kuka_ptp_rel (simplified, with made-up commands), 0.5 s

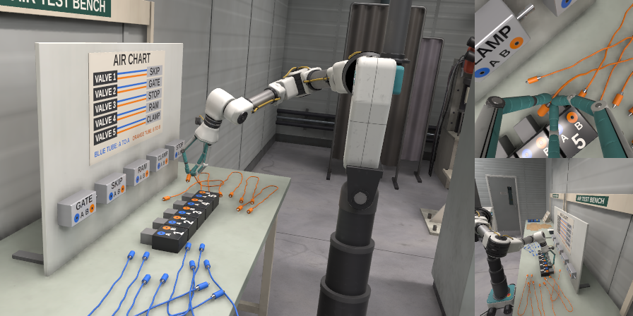R joints 74 59 -97 120 49 -75 -130, 578 -282 116, 35 -12 -93, -89 -35 -29, 2, tips 0 -11 199, 1 2 200, -7 4 198. Torso joints 485. Base. Camera 81 1217 607, 21 -94 -26, -97 -24 7

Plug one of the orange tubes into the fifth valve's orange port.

PTP_REL {A1 -2.96, A2 2.67, A3 -6.27, A4 7.06, A5 -22.12, A6 -1.93, A7 -4.92}
GRIP(0.0)
